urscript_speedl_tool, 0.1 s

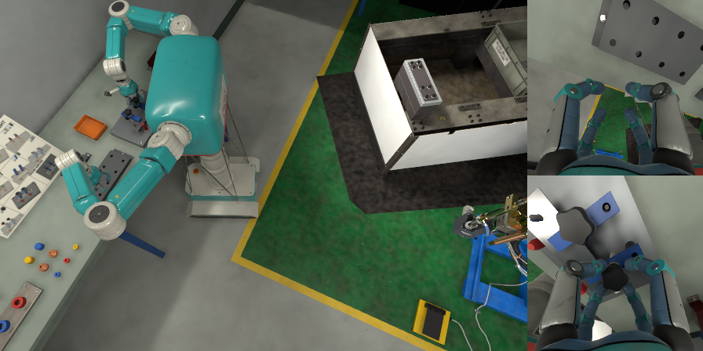R -619 1198 910, 1 100 0, 18 0 98, 32, tips 0 -23 123, 26 0 123, 0 22 123, -24 0 123. L -671 1159 464, 0 100 1, -69 -1 72, 41, tips 0 27 123, 27 0 123, 0 -27 123, -27 0 123. Base. Camera 1298, -1 92 40, 100 1 0

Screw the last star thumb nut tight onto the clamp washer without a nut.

speedl(in_tool([0.000, -0.002, -0.009, 0.02, -0.03, -0.05]), a=5) # right
rq_move(188) # right
set_thumb([0.000, 0.000, 0.000]) # right
set_index([0.000, 0.000, 0.000]) # right
set_middle([0.000, 0.019, 0.001]) # right
set_ring([0.000, 0.000, 0.000]) # right
speedl(in_tool([0.000, 0.000, 0.000, 0.00, 0.00, 0.00]), a=5) # left
rq_move(173) # left
set_thumb([0.000, 0.000, 0.000]) # left
set_index([0.000, 0.000, 0.000]) # left
set_middle([0.000, 0.000, 0.000]) # left
set_ring([0.000, 0.000, 0.000]) # left
set_base([0.000, 0.000, 0.00])
